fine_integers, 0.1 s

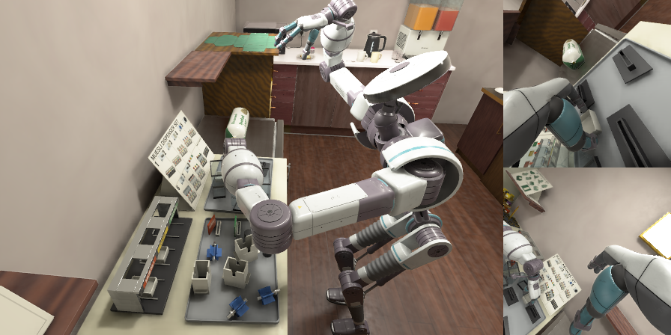R 462 -306 566, 48 -1 -88, 78 46 42, 119, tips 21 -14 152, 30 130 154, 6 130 155. L 721 -139 35, 26 2 -97, -9 100 0, 35, tips 21 -20 154, 21 -95 155, 9 -54 93. Base. Camera 535 927 867, 6 -80 -59, -100 -8 1
46242,-30598,56642,13959,22956,3402,11900,2128,-1358,15191,2994,12960,15360,575,13028,15451,72120,-13920,3541,-1309,28754,169,3476,2138,-1968,15350,2123,-9536,15490,870,-5431,9267,0,0,0

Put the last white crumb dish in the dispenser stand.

46244,-30592,56652,13957,22956,3404,11900,2124,-1353,15192,2996,12954,15362,572,13023,15453,72139,-13928,3582,-1303,28750,186,1840,2122,-2772,15258,2223,-8601,15395,871,-5431,9167,-15,-7,-3
